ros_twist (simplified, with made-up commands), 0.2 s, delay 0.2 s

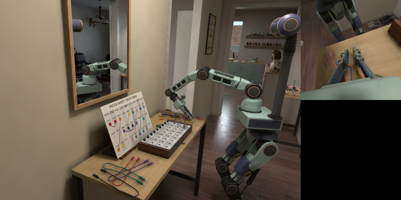R 419 -171 839, -68 34 -65, 45 89 -1, 18. Base. Camera 622 1502 1450, 8 -96 -28, -99 -9 3

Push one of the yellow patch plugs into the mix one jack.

twist: {linear: {x: 0.054, y: -0.026, z: -0.006}, angular: {x: 0.04, y: 0.02, z: 0.11}}
gripper: {position: 0.014}
cmd_vel: {linear: {x: 0.000, y: 0.000}, angular: {z: 0.00}}
